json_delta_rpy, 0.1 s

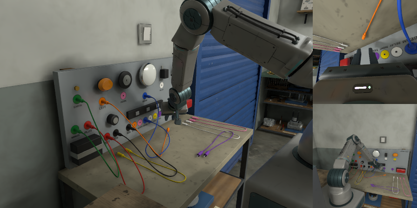R 696 -131 81, 59 -38 -71, 55 84 0, 23. Base. Camera 8 620 453, 69 -67 -29, -69 -72 0

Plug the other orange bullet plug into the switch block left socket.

{"arm": {"position": {"x": 4.8, "y": -3.6, "z": -11.7}, "rotation": {"roll": -0.2, "pitch": -0.2, "yaw": -1.8}}}
